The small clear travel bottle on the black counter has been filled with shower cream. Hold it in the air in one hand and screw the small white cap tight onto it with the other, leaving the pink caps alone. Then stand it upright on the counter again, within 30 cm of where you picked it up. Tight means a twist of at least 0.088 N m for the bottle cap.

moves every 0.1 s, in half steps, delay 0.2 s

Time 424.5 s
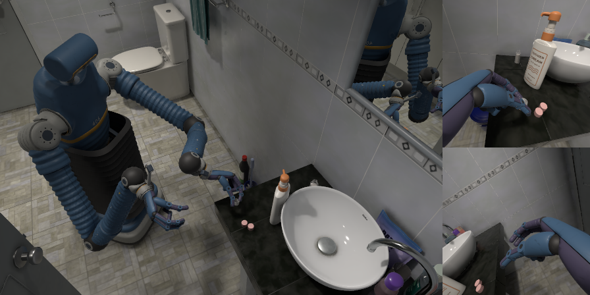C546 R458742402594530487485503401042t515513644i523570642m507570642r491532571e346829429 L507759428540565435417495444011t517477645i515440642m507463570r490464558e457778561

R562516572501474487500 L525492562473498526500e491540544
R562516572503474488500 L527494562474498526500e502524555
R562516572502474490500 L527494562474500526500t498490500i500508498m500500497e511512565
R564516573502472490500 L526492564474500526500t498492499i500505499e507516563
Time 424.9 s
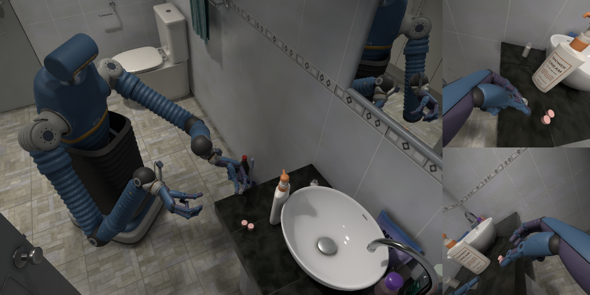C546 R474746421598521508507504400042t515513644i523570642m507570642r491532571e346832436 L512757441528556422422466447006t517475645i516444641m507463570r490464558e455786570

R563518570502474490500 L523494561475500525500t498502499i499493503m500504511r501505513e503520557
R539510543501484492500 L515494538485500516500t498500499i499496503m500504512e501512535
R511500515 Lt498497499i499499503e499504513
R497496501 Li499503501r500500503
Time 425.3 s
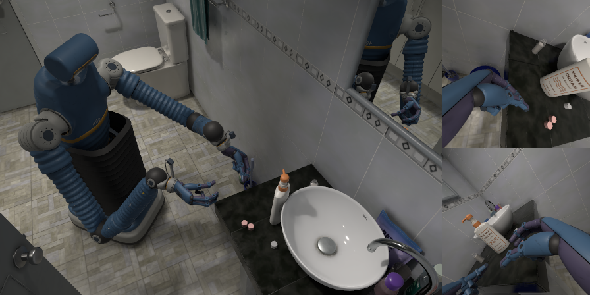C546 R487750437595514527526505404042t515513644i523570642m507570642r491532571e349834440 L517756454519544412431442456000t517469644i516451639m507462570r491466560e457790584

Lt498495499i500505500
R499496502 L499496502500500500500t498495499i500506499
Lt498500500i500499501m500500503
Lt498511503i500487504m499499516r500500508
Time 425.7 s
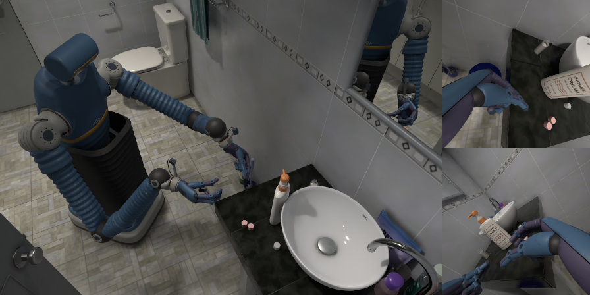C546 R489750440595512529529505404042t515513644i523570642m507570642r491532571e348834441 L518755455518543411433440457000t517466644i515449643m506465578r491469571e457790585

Lt497541501i502459504m498481545r499496533
Lt498555496i503449500m498446559r497461561
Lt499546494i507456496m499434546r496433557
Lt501528493i506480497m501445519r498433532
